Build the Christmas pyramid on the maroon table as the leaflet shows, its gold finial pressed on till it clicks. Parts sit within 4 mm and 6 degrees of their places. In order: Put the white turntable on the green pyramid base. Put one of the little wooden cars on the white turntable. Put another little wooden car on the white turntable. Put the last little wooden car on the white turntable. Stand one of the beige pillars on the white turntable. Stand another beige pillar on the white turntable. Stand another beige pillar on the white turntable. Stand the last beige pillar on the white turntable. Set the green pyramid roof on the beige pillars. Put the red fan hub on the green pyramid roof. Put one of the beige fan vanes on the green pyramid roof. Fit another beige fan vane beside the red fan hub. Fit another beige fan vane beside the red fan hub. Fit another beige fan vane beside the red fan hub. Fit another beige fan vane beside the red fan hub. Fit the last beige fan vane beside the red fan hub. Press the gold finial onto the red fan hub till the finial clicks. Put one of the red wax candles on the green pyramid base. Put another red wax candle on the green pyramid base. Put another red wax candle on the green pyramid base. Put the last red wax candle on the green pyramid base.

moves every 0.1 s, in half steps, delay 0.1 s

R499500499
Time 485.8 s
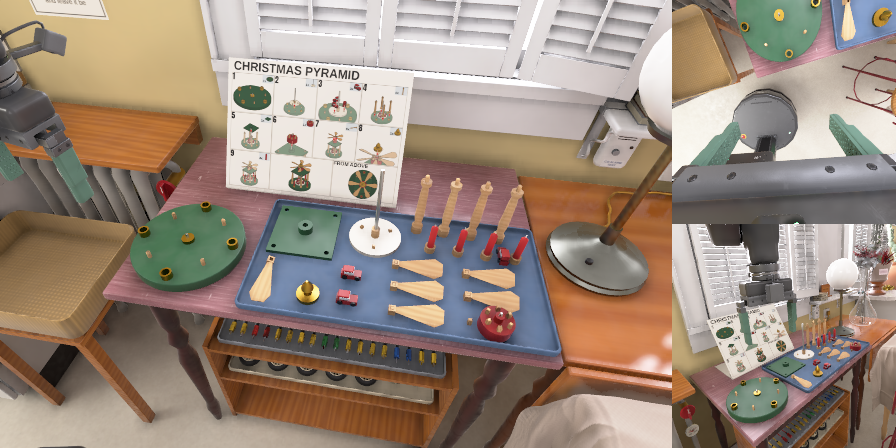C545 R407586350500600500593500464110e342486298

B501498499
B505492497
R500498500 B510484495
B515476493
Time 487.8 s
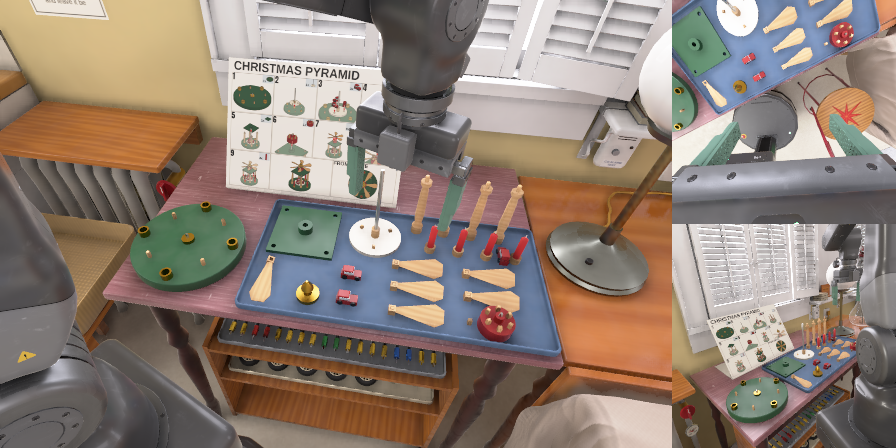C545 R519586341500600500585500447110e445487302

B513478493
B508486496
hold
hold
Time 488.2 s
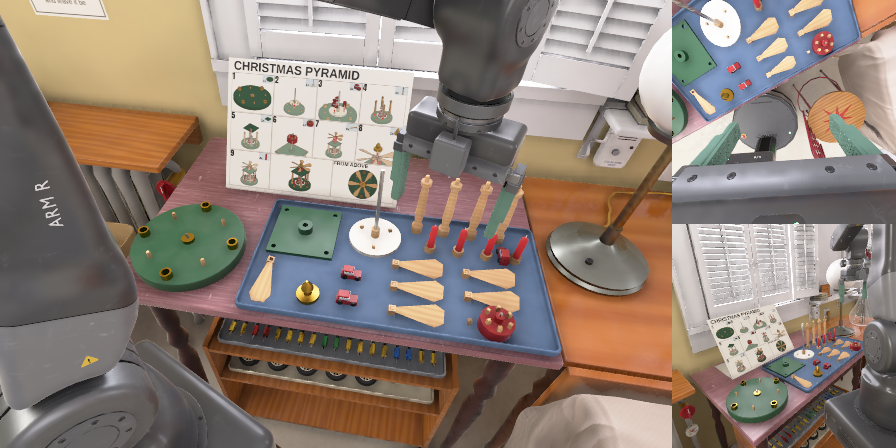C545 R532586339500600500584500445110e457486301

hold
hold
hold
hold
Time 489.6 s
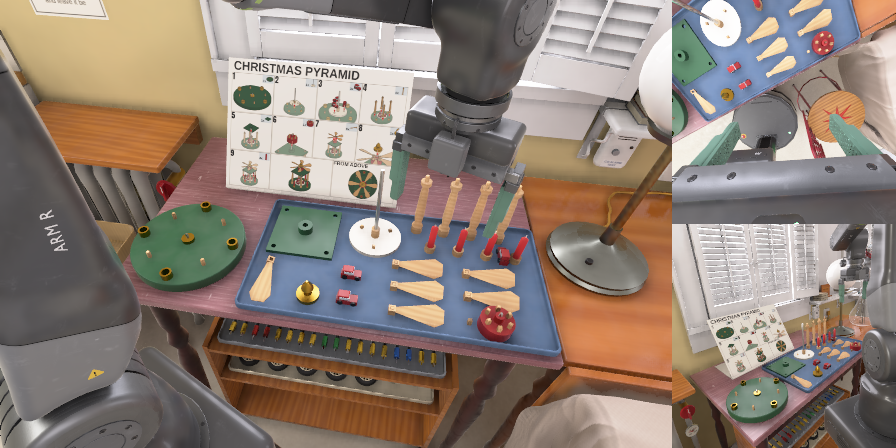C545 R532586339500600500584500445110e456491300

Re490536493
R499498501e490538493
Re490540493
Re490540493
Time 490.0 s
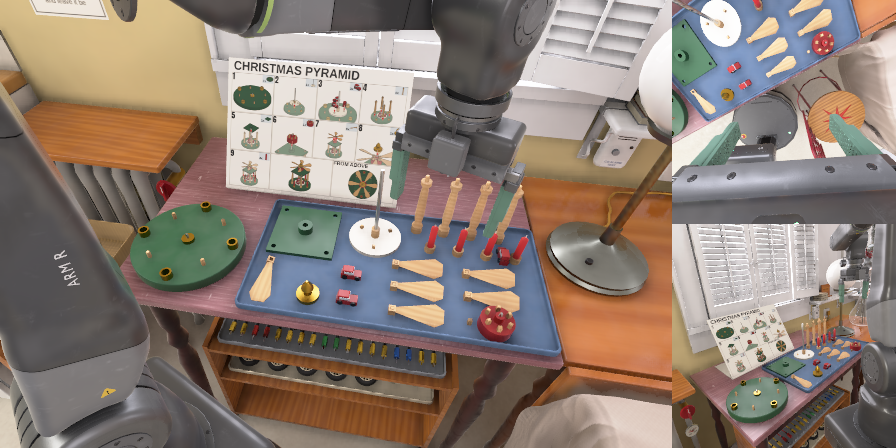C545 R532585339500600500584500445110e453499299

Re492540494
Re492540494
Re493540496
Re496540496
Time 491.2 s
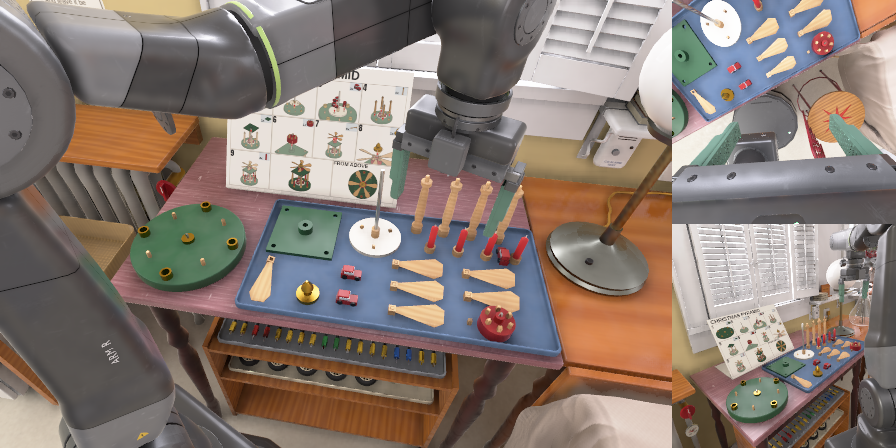C545 R532585339500600500584500445110e450523296

Re500508500
hold
R500500500
hold
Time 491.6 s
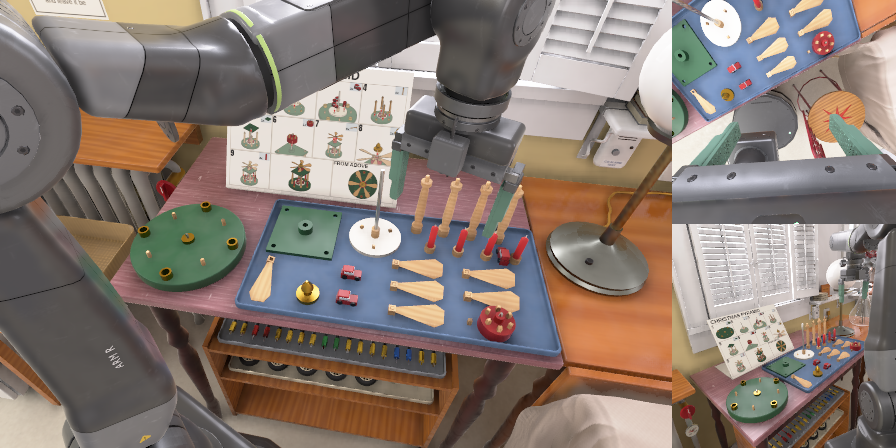C545 R532586339500600500584500445110e450525296

hold
hold
R494508525500494500500
R490518556500488500460
R485528589500484500460
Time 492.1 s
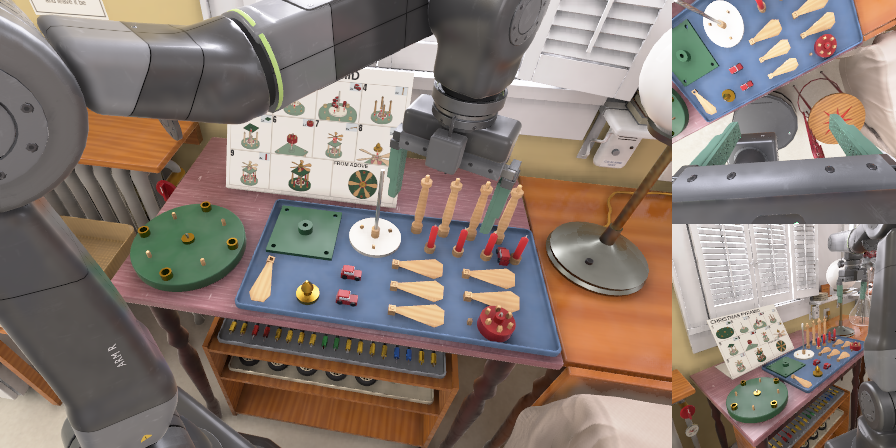C545 R531587343500600500585500448110e450525297

R481534611500478500460
R478538622500476500460
R478540625501474501460
R478542625501474501464
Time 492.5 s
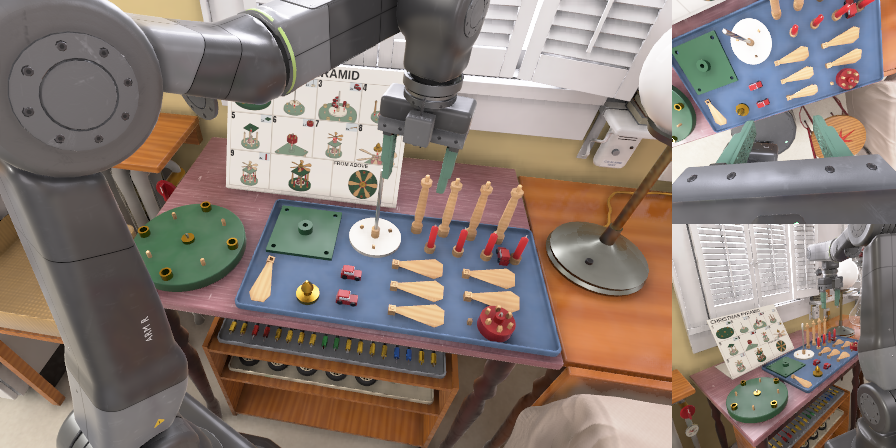C545 R527594366500600499592500462066e456527306

R478542625501476499500
R478544617501478499500
R482546600503480500500
R488548563503486500500
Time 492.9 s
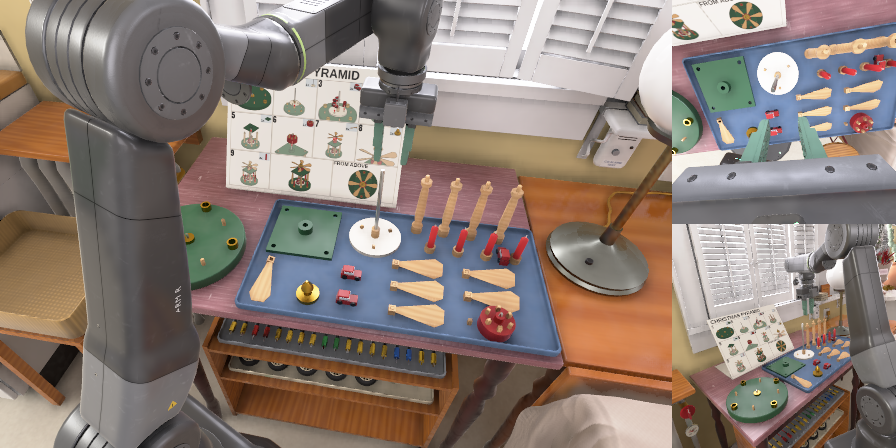C545 R523604392500600499598500479034e461532323

R494542528
R498524504
hold
hold
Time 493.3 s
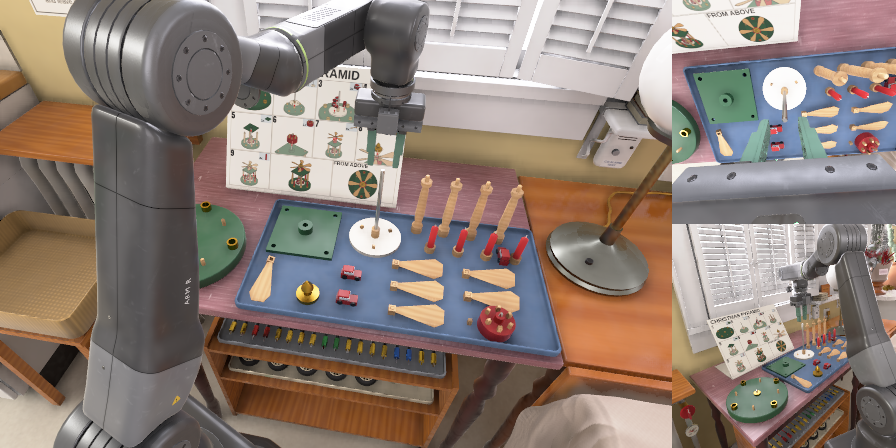C545 R522611399500600500599500483034e463535329

R499500499
R499502499
R499516499
R500530500
R500540500
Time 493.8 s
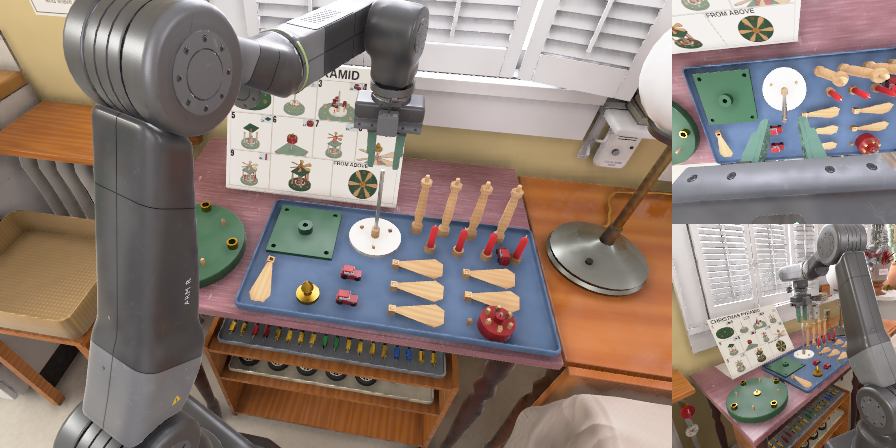C545 R522612399500600500599500483034e463535329

R499542499
R497538497
R499532499
R499522499
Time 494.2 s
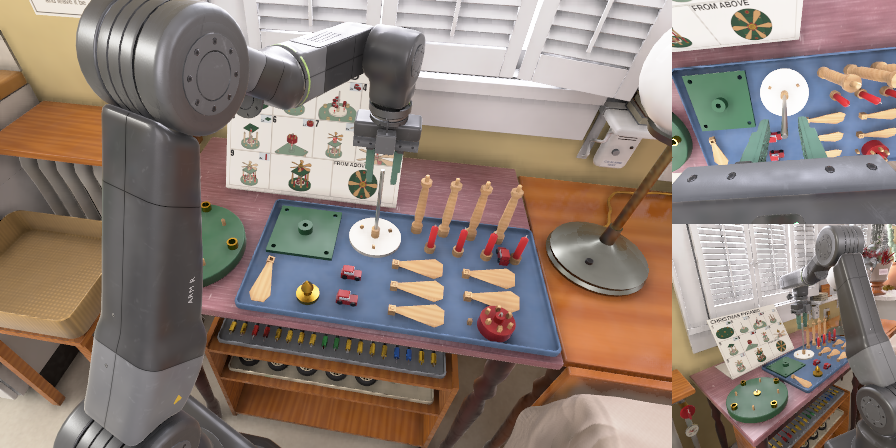C545 R522622399500600500599500483034e464536331

R499516499
hold
hold
R499498499500498500466
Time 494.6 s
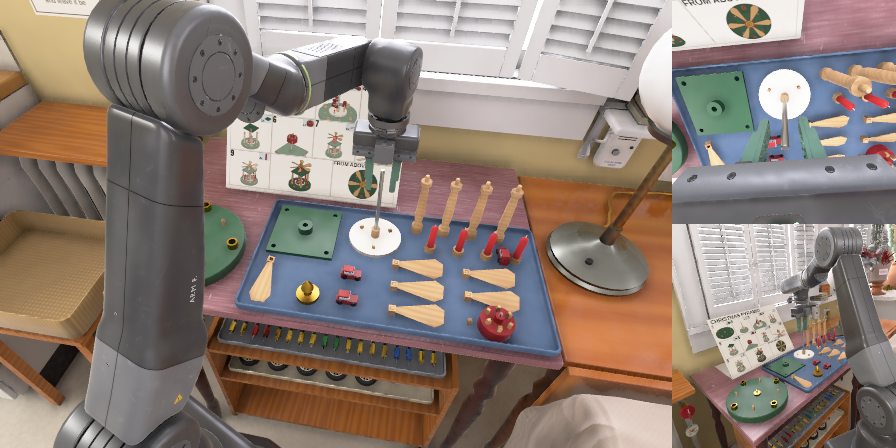C545 R522626399500600500599500483034e465537332

hold
hold
hold
hold
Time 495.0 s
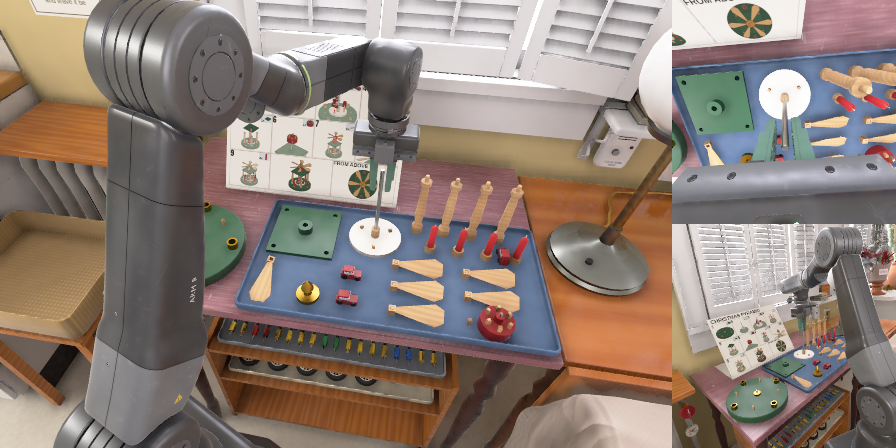C545 R522626399500600500599500484017e465537332

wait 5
R497496497
hold
hold
hold
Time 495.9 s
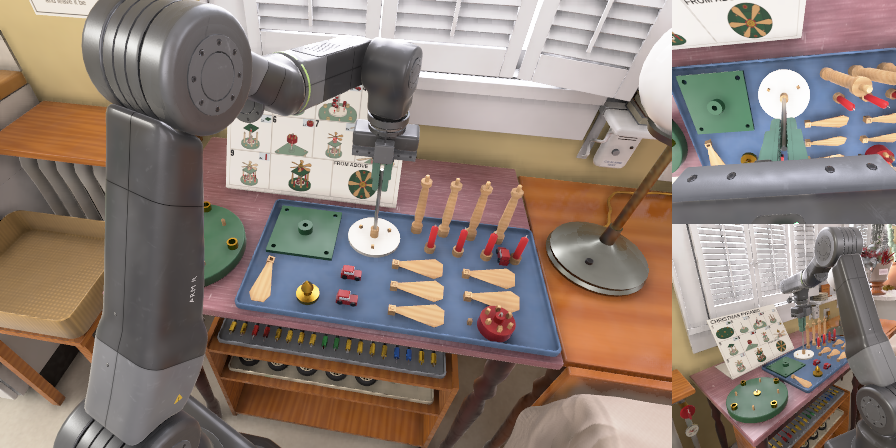C545 R522625399500600500599500484007e465537332

R500478497
R496456498
R472450496
R442456497
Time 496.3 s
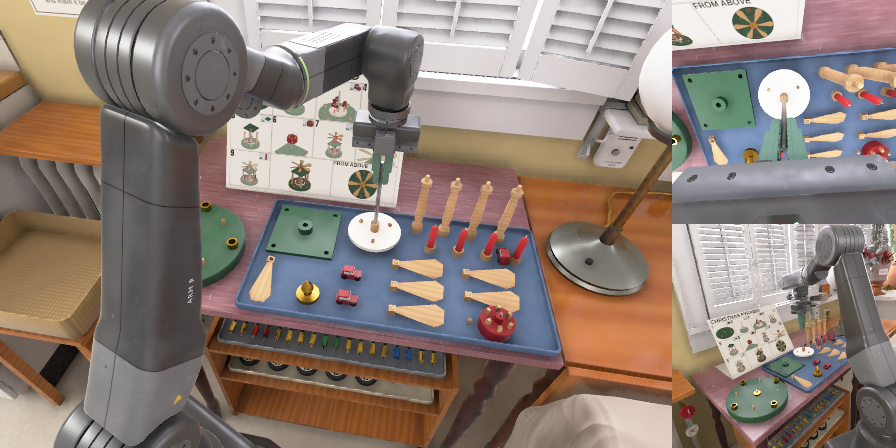C545 R521620399500600500599500484007e464536331

R410466495
R388474493
R377480492
R374484492499500501500
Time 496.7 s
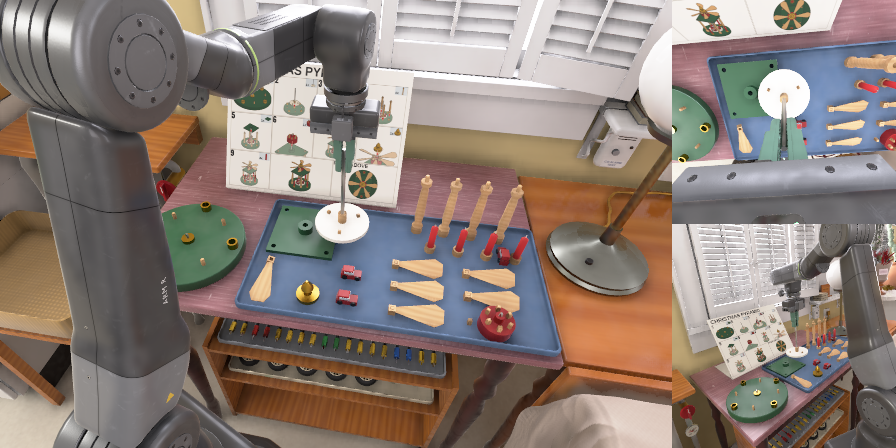C545 R504614398500600500599500484007e454531323

R374488492
R376488491
R374488489
R374488489
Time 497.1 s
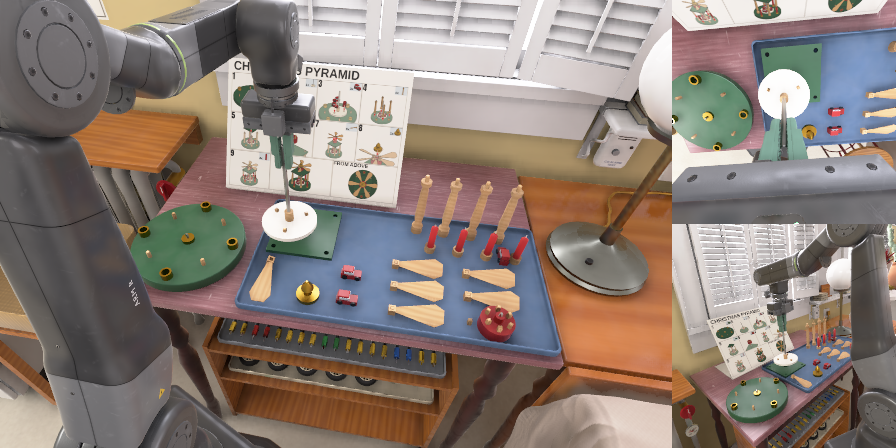C545 R477611396500600499599500484007e444527314

R374490489
R376490491
R376492491
R377496489
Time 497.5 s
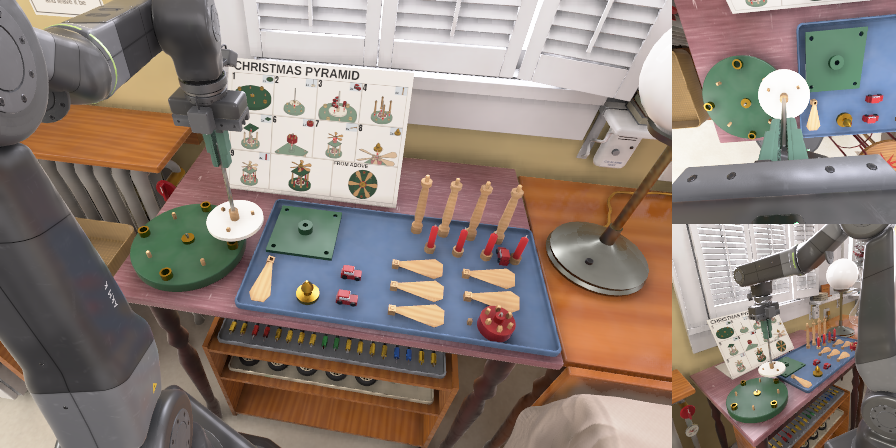C545 R450609394500600499599500484007e438526306

R389504490
R408512490
R445526494
R477532499
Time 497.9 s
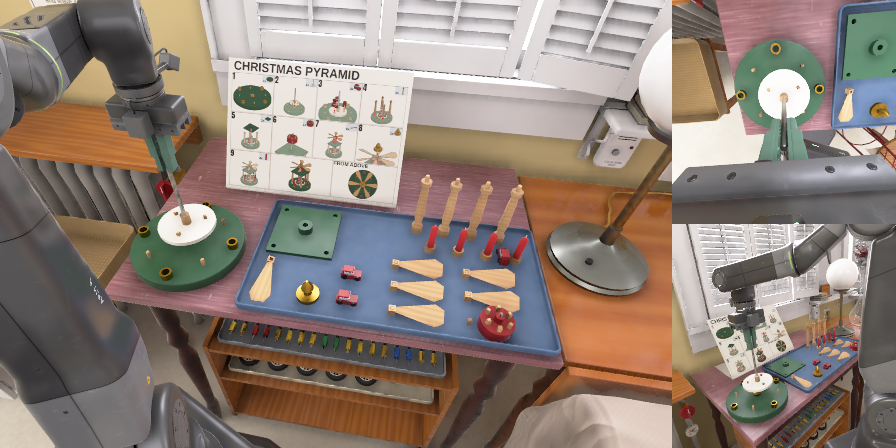C545 R425610392500600499599500484007e434525304

R494522500500500500500
R500506500
R501500499
hold
hold
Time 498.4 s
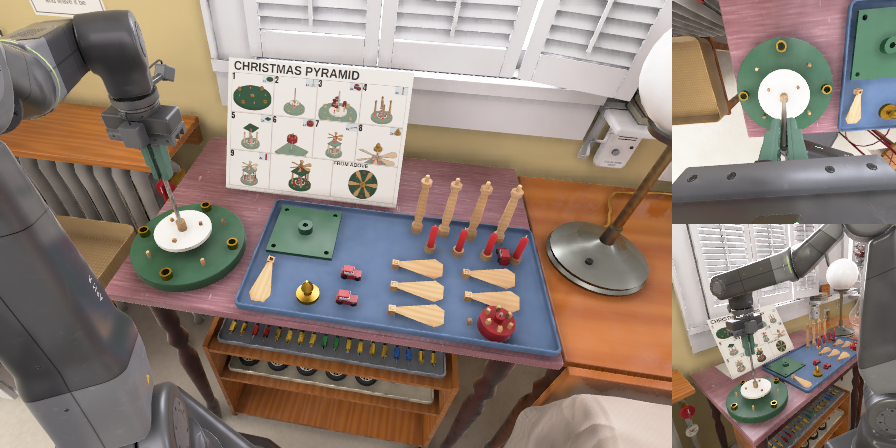C545 R423614392500600499599500484007e433526306

hold
hold
R504500499
hold
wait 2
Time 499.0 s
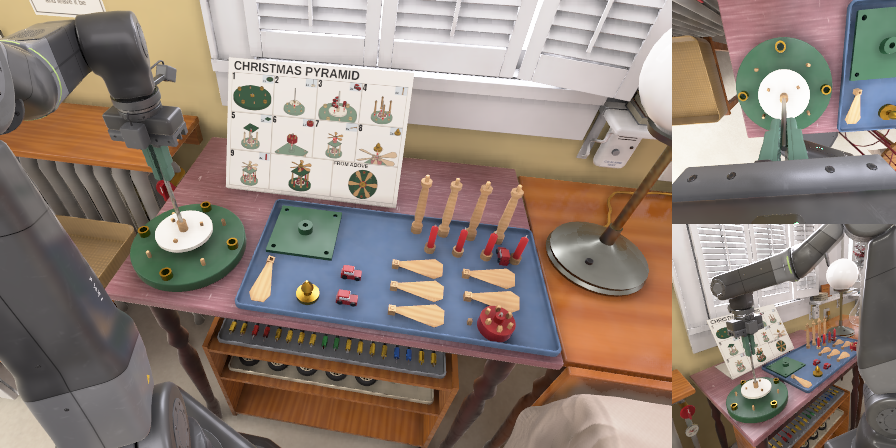C545 R423615392500600499599500484007e433526306

R501500499
R503504500503500500500
R503508500
R501510499
R500510500
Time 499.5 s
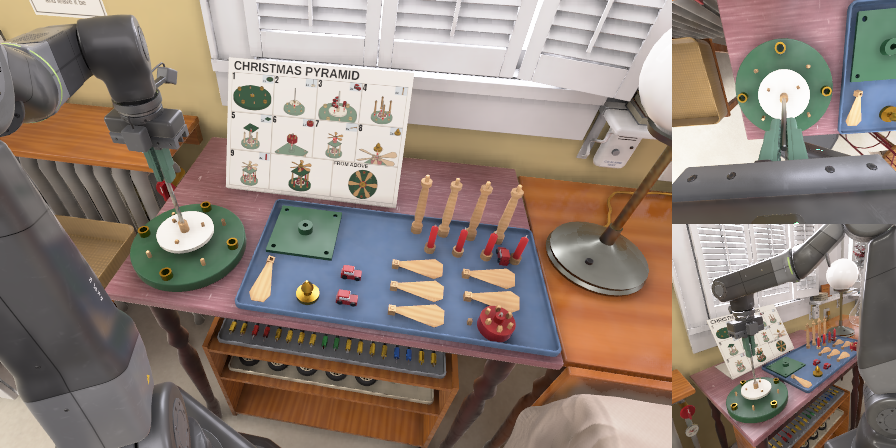C545 R424616392500600501599500484007e433526306

R500510500
R501510499
R501510499
R501506499
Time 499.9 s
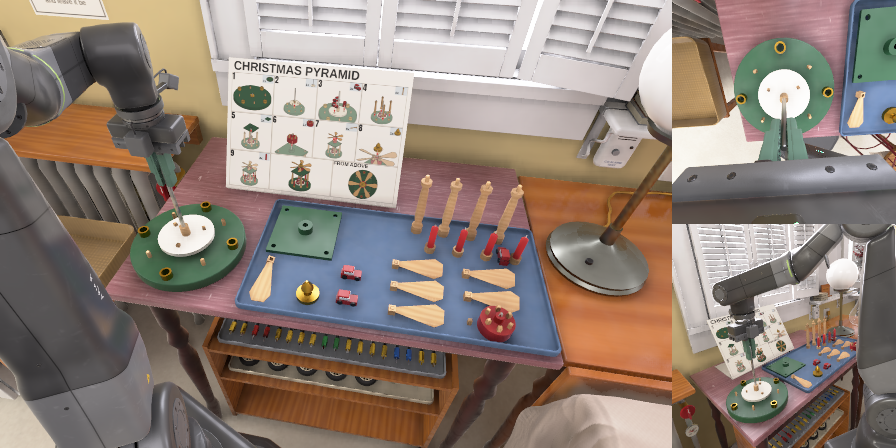C545 R424619392500600501599500484007e433526307

hold
hold
R501500499500500500515
hold
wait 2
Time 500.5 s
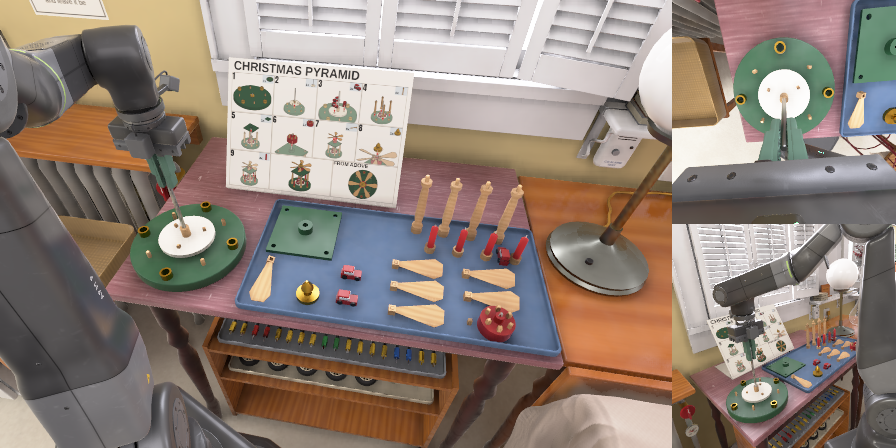C545 R424619393500600500599500484007e433526307

hold
hold
R500486497
R501462499
R501444499
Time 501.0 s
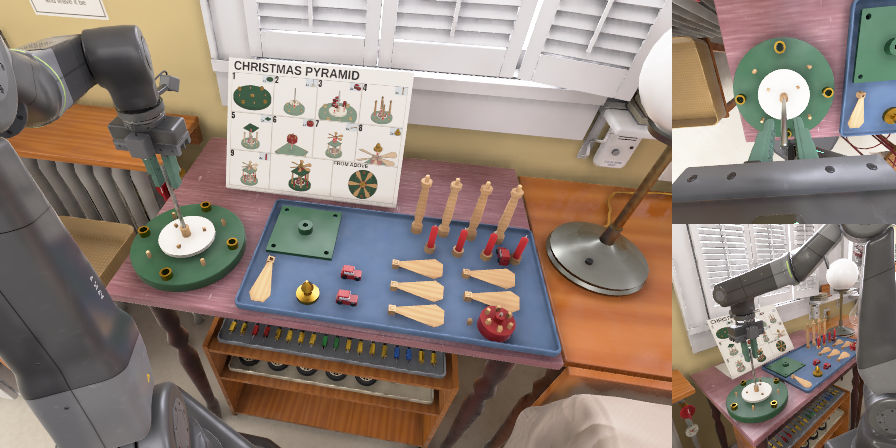C545 R424618392500600500599500484022e433526307

R504436499
R523448492503500500500
R557470485506500500500
R590500476506500500500
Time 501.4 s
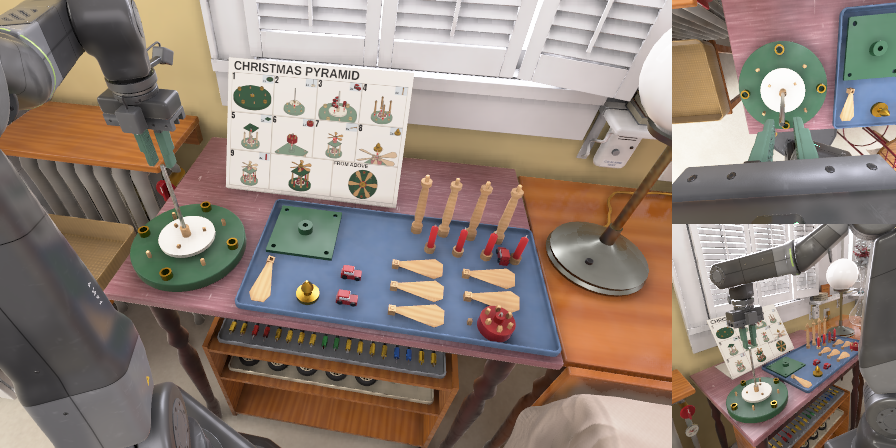C545 R424607392500600501599500484022e435525302

R610528471508500500500
R617548469510500499532
R618558468509500497500
R617562467509502497500
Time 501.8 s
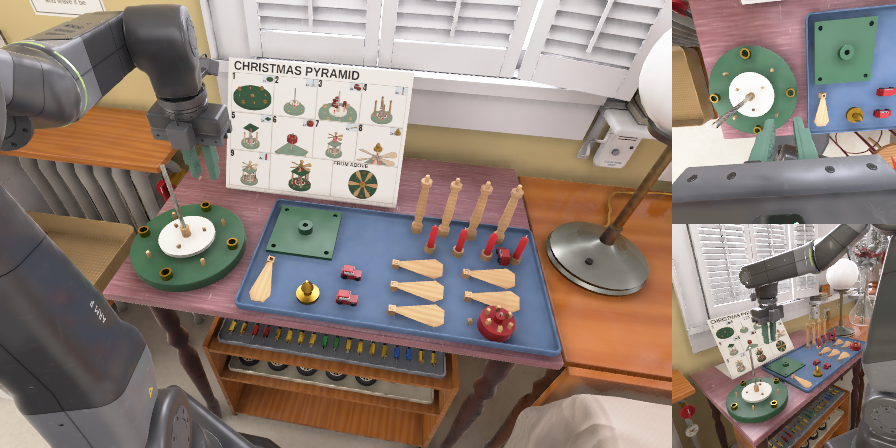C545 R447611386500600507599501484022e438524295

R617564467511502497500
R616564468511500497500
R614566466510500496500
R614566466510502496500
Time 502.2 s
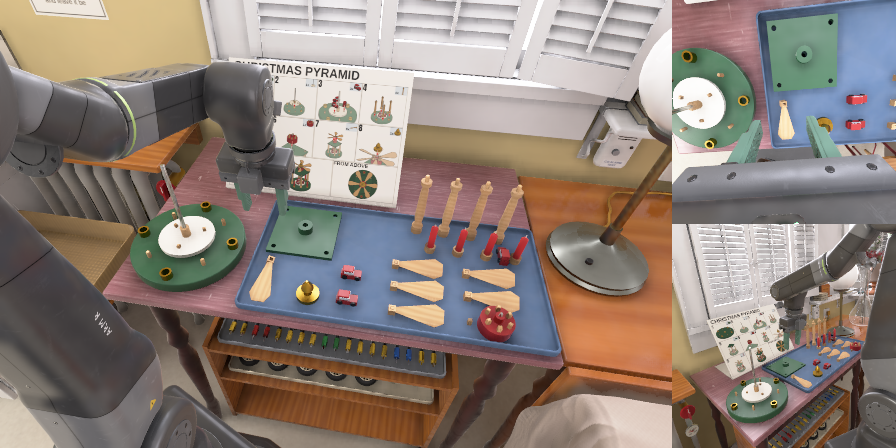C545 R472624379501599515599502483054e440524295

R614566466510502496500
R610568468510502496500
R603572472509502495500
R580570480507502496500
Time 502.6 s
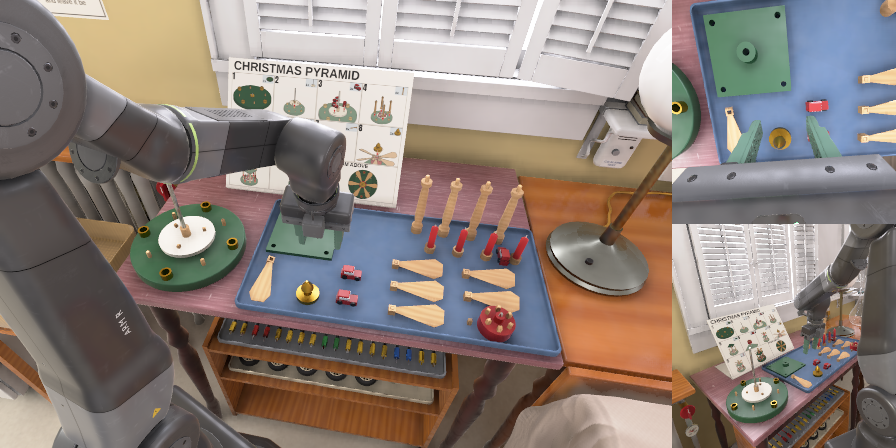C545 R493637373502598521598502483054e447525303

R547562494
R518542502
R506518503500500497500
R500502500
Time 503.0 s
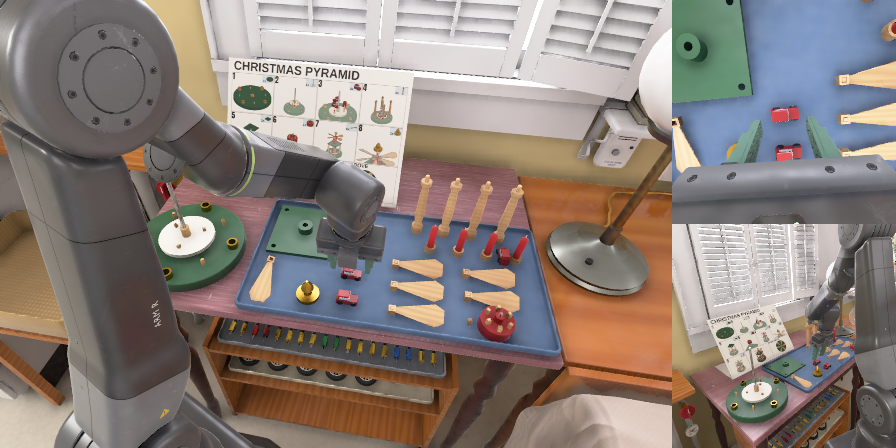C545 R508651371504597525598501482054e456528313

hold
hold
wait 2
R497500500
hold
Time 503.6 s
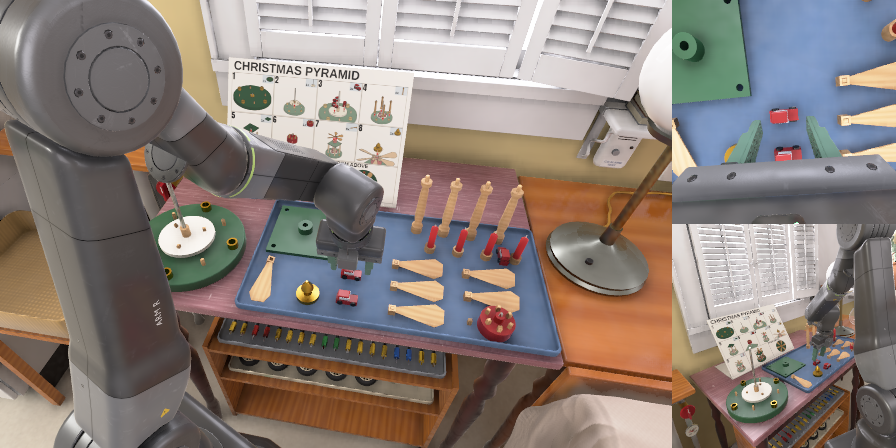C545 R508652371505597525598500482054e456528313

hold
hold
R501508501
R501518504
R501532507501500501500
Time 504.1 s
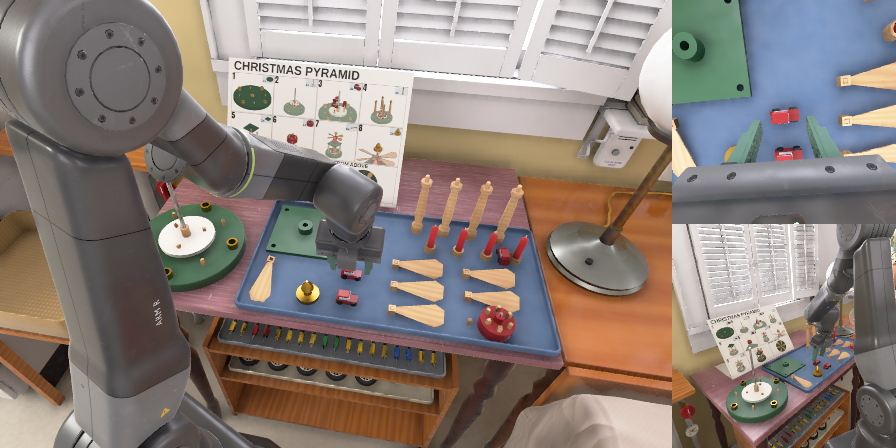C545 R508652371505597525598500482054e457529314

R501538510
R503526506
hold
R499500499
